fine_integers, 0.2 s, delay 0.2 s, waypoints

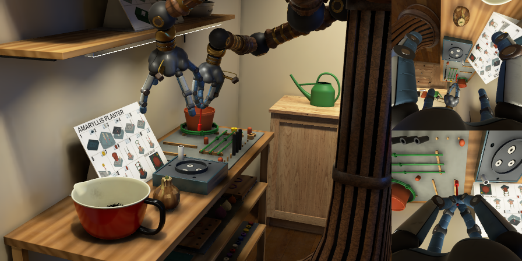R 547 112 257, 25 2 -97, 59 79 17, 0, tips 0 -7 179, 10 1 179, 1 12 180, -9 0 179. L 405 560 399, 13 -37 -92, 46 85 -28, 195, tips 0 110 179, 110 0 179, 0 -110 179, -110 0 179. Base. Camera -483 1939 775, 48 -83 -29, -86 -50 0
54739,11175,25673,9335,27518,1536,0,0,-728,17880,950,58,17864,76,1167,17950,-937,32,17853,40464,56047,39891,6462,28114,-5014,19540,0,10962,17877,10994,-12,17930,-3,-10954,17905,-10991,-6,17905,0,0,0

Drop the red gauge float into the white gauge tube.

55702,20568,24959,9188,27537,1681,0,0,1230,16609,-1643,154,16067,-126,-2030,15654,1857,132,15856,40436,56033,39849,6411,28156,-5014,19540,0,10889,17929,10984,-12,17938,-2,-10947,17911,-10981,-6,17913,47,3,-2
